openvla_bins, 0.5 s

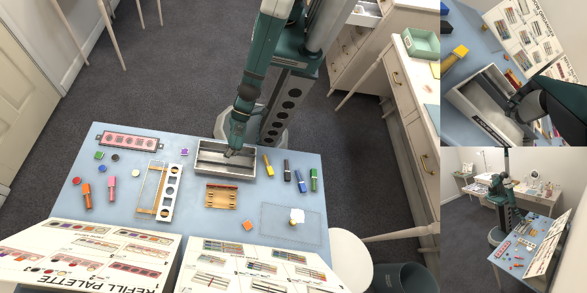R 34 19 843, -29 50 81, -13 82 -56, 0, tips 15 40 124, 21 52 125, 4 54 125. Base. Camera 1599, 9 -47 -88

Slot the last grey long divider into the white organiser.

127 128 130 126 129 130 0 128 128 128 128 128 128 128 128 128 128 128 128
